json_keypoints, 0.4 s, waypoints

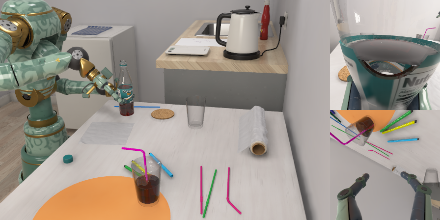R 482 -276 227, 72 -5 -69, -34 84 -42, 50, tips 0 -31 96, 0 30 97. L 374 83 87, 88 -47 -3, -47 -88 -1, 35, tips 0 31 99, 0 -14 95. Camera 820 -1070 575, -23 88 -41, 97 24 -3
{"right": {"points": [395.4, -269.5, 309.4, 494.0, -305.3, 241.4, 470.2, -246.6, 211.8], "thumb": [0.0, -30.8, 96.5], "index": [0.0, 30.0, 96.7]}, "left": {"points": [268.3, 140.3, 91.2, 360.9, 59.4, 87.0, 386.8, 107.5, 87.3], "thumb": [0.0, 31.4, 99.5], "index": [0.0, -14.2, 94.8]}}

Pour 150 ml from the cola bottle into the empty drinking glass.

{"right": {"points": [369.4, -263.6, 288.9, 468.7, -292.4, 218.5, 422.4, -261.6, 175.7], "thumb": [0.0, -30.7, 96.5], "index": [0.0, 30.6, 96.8]}, "left": {"points": [295.4, 148.6, 132.9, 394.7, 79.0, 124.1, 411.8, 114.1, 126.9], "thumb": [0.0, 11.5, 98.6], "index": [0.0, 18.9, 72.7]}}
